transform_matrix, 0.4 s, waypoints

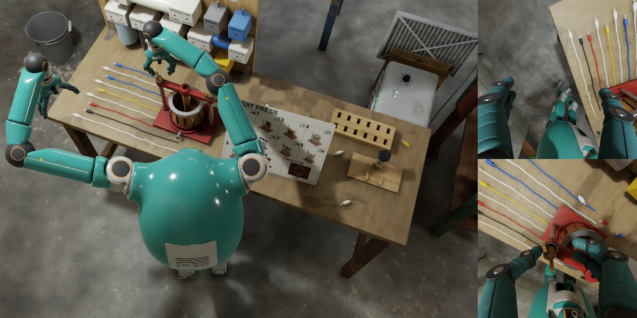R 514 97 276, -1 0 -100, 18 -98 0, 46, tips 0 -32 145, 12 31 147, -12 31 146. L 361 469 315, 1 0 -100, 64 -77 1, 126, tips 0 75 145, 12 -74 147, -12 -74 147. Base. Camera -621 -98 1771, 44 -5 -90, -7 -100 3
right matrix: 0.983 0.184 -0.010 0.514 0.184 -0.983 0.002 0.097 -0.009 -0.004 -1.000 0.276; gripper: 0.046; thumb: 0.000 -0.032 0.145; index: 0.012 0.031 0.147; middle: -0.012 0.031 0.146
left matrix: 0.766 0.643 0.013 0.361 0.643 -0.766 -0.002 0.469 0.009 0.010 -1.000 0.315; gripper: 0.126; thumb: 0.000 0.075 0.145; index: 0.012 -0.074 0.147; middle: -0.012 -0.074 0.147
base: 0.000 0.000 0.000

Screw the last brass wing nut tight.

right matrix: 0.894 -0.447 -0.007 0.500 -0.447 -0.894 -0.002 0.062 -0.005 0.005 -1.000 0.275
